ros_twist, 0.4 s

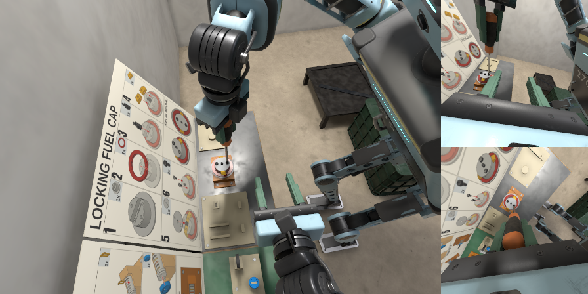R 543 -3 201, 0 1 -100, -68 -74 -1, 29. L 459 117 171, -1 -97 -25, -100 1 1, 54. Base. Camera 558 311 649, 0 -53 -85, -99 11 -7

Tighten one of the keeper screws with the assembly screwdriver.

right_twist: {linear: {x: 0.003, y: 0.002, z: 0.012}, angular: {x: 0.00, y: 0.01, z: -1.06}}
right_gripper: {position: 0.000}
left_twist: {linear: {x: 0.000, y: 0.000, z: 0.000}, angular: {x: 0.00, y: 0.00, z: 0.00}}
left_gripper: {position: 0.054}
cmd_vel: {linear: {x: 0.000, y: 0.000}, angular: {z: 0.000}}
